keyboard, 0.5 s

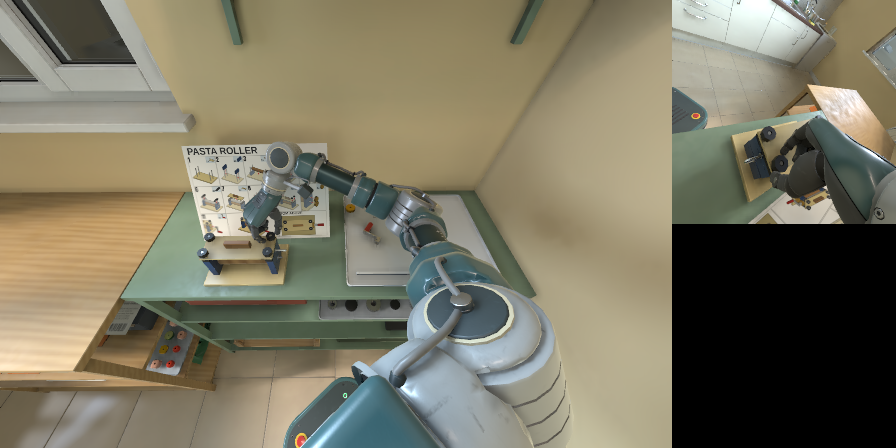R -183 497 372, 2 100 1, -75 2 -66, 15, tips 15 25 125, 15 69 125, 6 43 74, -10 40 66, -21 39 59. Base. Head -39 50. Camera 619, 0 77 64, 100 0 0

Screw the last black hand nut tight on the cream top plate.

> e6 x15 thumb 2 19 -6 index 3 -18 -5 middle 0 1 -1 ring 0 1 -2
